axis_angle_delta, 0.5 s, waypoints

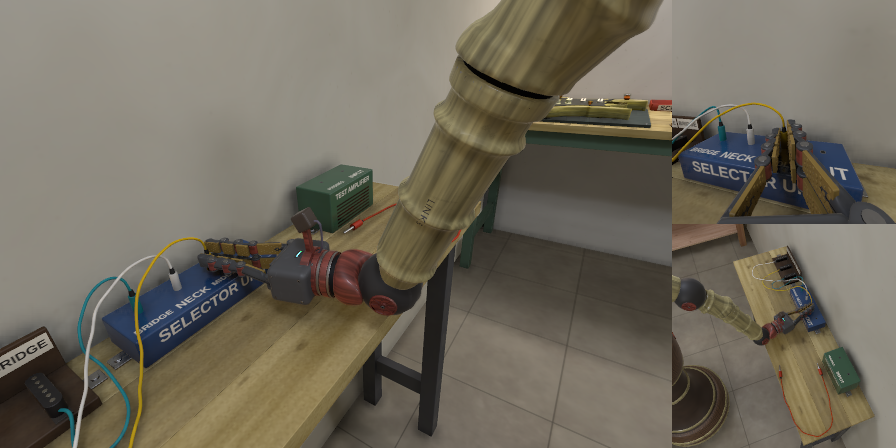R 791 -281 69, 100 -3 -3, -3 -100 3, 10. Base. Camera 439 109 360, 31 -84 -45, -94 -32 -6

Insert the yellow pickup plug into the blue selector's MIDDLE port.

position: 0.0 0.0 -0.5; rotation: 0.86 0.51 0.08 0.7; gripper: 0.0
base: 0.0 0.0 0.0
